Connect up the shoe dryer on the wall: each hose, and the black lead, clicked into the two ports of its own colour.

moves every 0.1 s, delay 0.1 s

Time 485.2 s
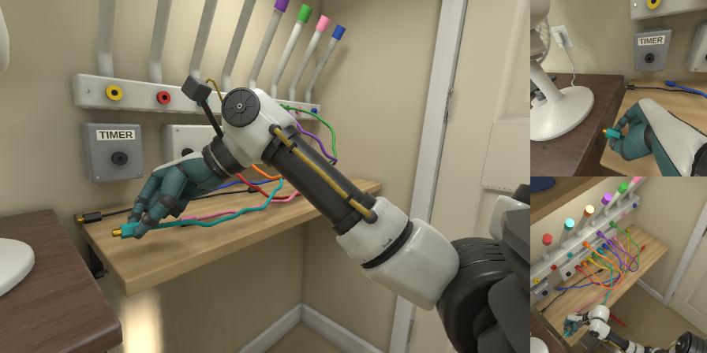C512 R456532331455573449428504569005t515533625i515561626m507545562r490544555l478542550e554533297

R502493503501502500500t503518494i503483494m500500501
R503487509502504499500t503521492i503480492
R505476518503509498500
R507469525504514498500t504523491i504479492
R509463529505518498500
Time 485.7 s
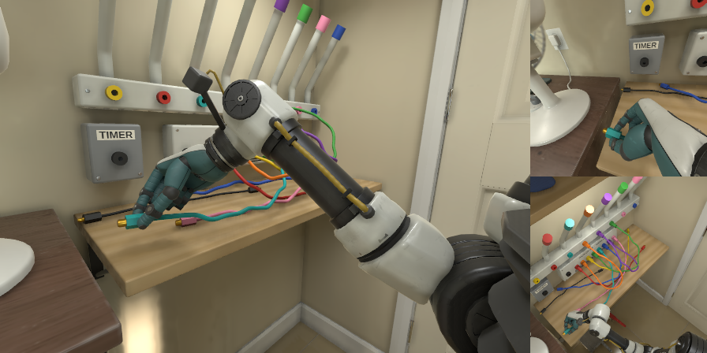C512 R457527336452575454433504575004t515533624i515560625m507545563r490544555l478542550e551532300

R509464530506520497500
R509465528507521497500t504524491i503477491
R508469526507522497500t504528488i503473488
R508471525507522497500t505532485i502469484
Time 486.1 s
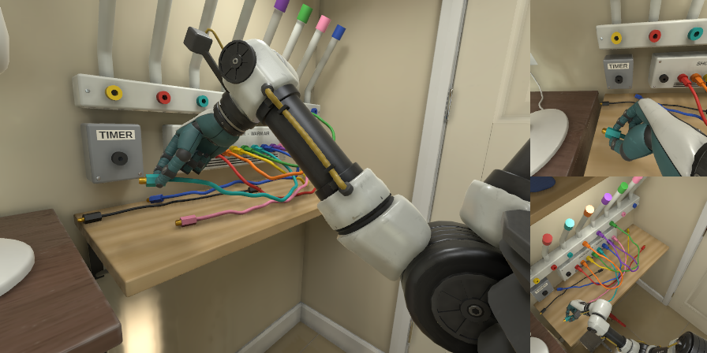C512 R461514348445579473455500589003t515534624i522560626m507545563r490544555l478542550e544528300

R508472524506521497500t508536482i501466481
R508473524507521497500t511539479i506463479
R508473524507521496500t510536482i506467483m500500499
R507475524507521496500t510540479i507464480
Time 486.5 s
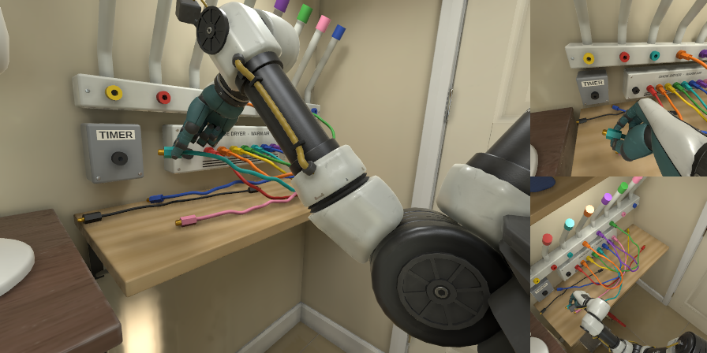C512 R464505359444583495481493598003t514534624i516559625m507545563r490544555l478542550e535524299

R507475524506521496500t509539480i508465481
R508477524506521497500t507532485i506471486
R508476526507521497500t506526490i504478491
R508477527507521497500t504522492i503481493
